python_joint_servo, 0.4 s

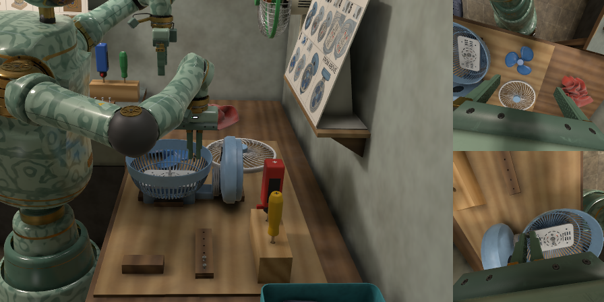R joints 94 39 -80 112 131 -122 26, 451 -153 186, 0 -1 -100, -100 3 0, 8. L joints 131 55 -95 129 -101 116 -144, 351 211 309, 0 0 -100, 0 100 0, 110. Torso joints 295. Base. Camera 449 -1219 700, 7 90 -43, 100 -6 4
right.servo_j([1.641, 0.676, -1.396, 1.950, 2.281, -2.128, 0.454])
right.gripper.move(0.008)
left.servo_j([2.293, 0.953, -1.661, 2.256, -1.767, 2.032, -2.512])
left.gripper.move(0.110)
torso.move(0.295)
base.move(0.000, 0.000, 0.000)

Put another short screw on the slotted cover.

right.servo_j([1.645, 0.399, -1.451, 1.854, 2.223, -2.073, 0.603])
right.gripper.move(0.007)
left.servo_j([2.290, 0.953, -1.662, 2.256, -1.768, 2.029, -2.511])
torso.move(0.296)
